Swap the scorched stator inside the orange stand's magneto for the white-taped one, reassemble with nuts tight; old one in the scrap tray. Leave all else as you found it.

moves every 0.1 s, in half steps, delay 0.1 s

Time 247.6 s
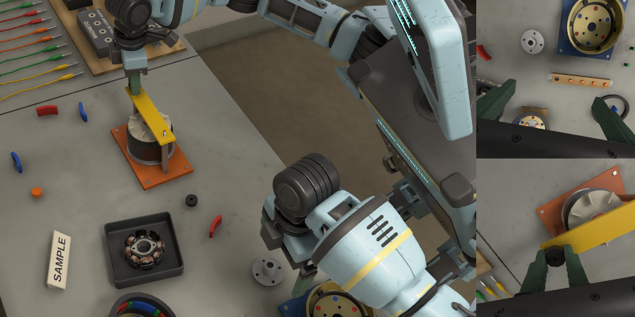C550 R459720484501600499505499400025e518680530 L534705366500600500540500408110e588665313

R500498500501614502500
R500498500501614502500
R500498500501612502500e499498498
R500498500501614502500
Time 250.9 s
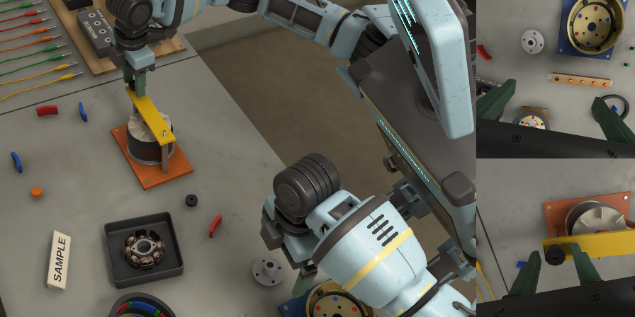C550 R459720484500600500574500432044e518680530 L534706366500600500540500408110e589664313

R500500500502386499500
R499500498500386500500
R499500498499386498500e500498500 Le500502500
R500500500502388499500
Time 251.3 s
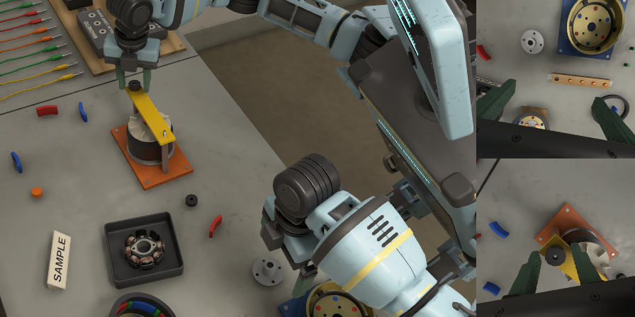C550 R459720484500600500599500512044e518680530 L534706366500600500540500408110e589665313

R500498500502386499500
R500500500500386500500e498500501
R500500500499386498500
R500500500500386500500
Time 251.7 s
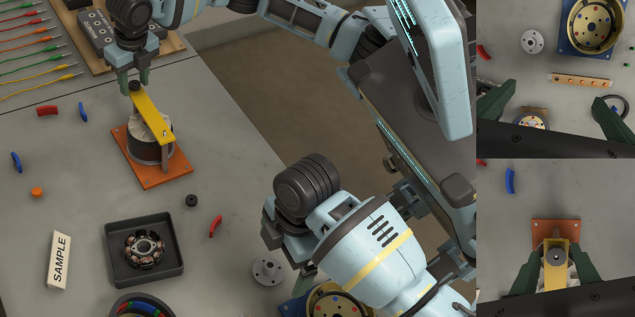C550 R459720484500600500556500583044e518680530 L534705366500600500540500408110e589665313

R500502500502386499500e501500502
R500500500502388499500
R500498500500408500500
R500500500500434500460
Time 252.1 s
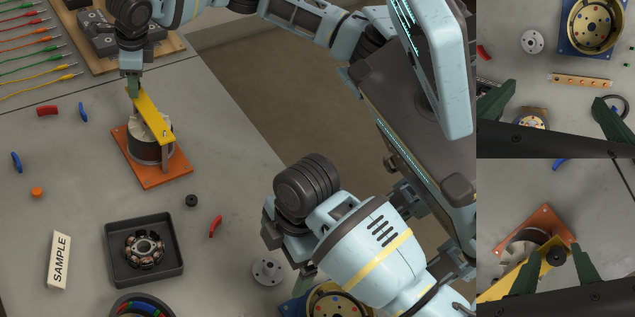C550 R459720484500600500481500598044e518681530 L534706366500600500540500408110e589665313

R500500500500464500460
R500500500500488500460
hold
R502500499500502500500
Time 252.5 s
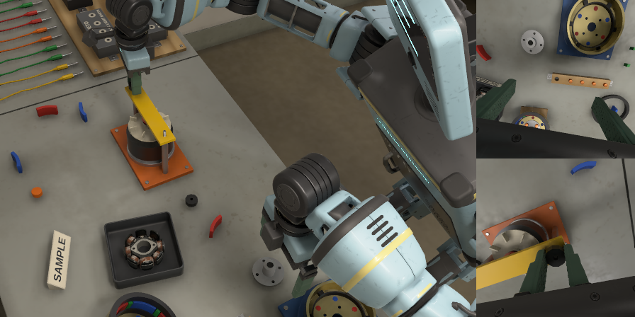C550 R459720484500600500465500594025e518681530 L534706366500600500540500408110e589665313

R502500499500538500500e501494502
R502500499500584500500
R502500499498610501500
R502500499498616501500e501498502 Le500502500
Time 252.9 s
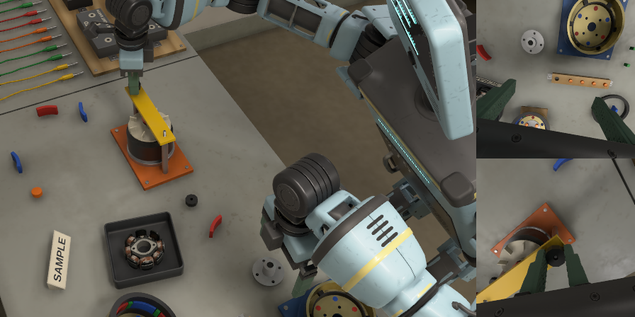C550 R459720484500600500515500599025e518681530 L534706366500600500540500408110e589664313

R502500499498616501500
R502500499498616501500
R501500497499618503500e502498503
R501500497499616503500
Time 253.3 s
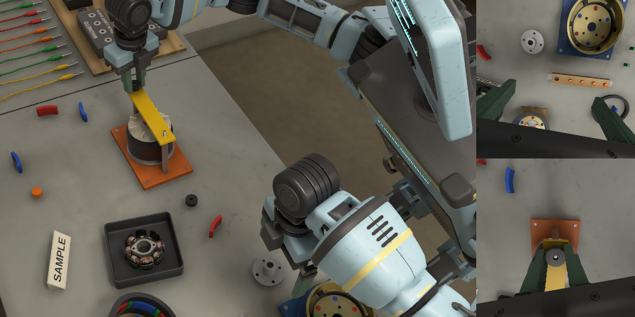C550 R459720484501600500590499544025e518680530 L534705366500600500540500408110e589664313

R501500497499616503500
R501500497499616503500e502498503 Le500502500
R499500498499616503500
R499500498499616503500
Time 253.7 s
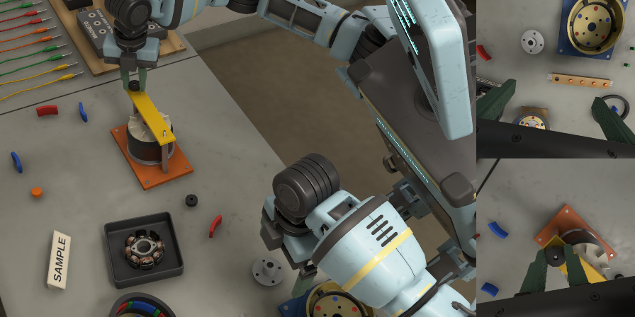C550 R459720484501600500595499470025e518680530 L534706366500600500540500408110e589665313

R499500498500616504500e502496503 Le500500500
R499500498500616504500
R499500498502614503500
R499500498501614502500e500500500
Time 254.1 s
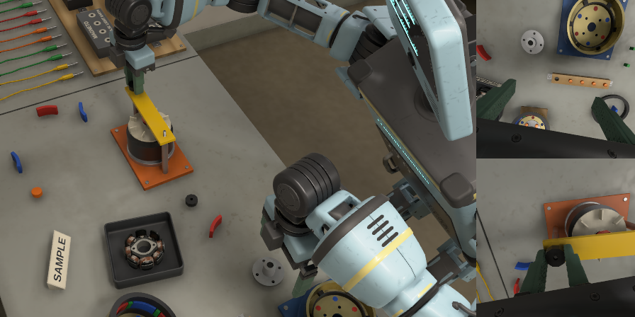C550 R459720484501600499540499408025e518680530 L534705366500600500540500408110e589665313

R499500498501616502500
R500500500501614502500e501494502 Le502500499
R500502500501614502500
R500502500501612502500
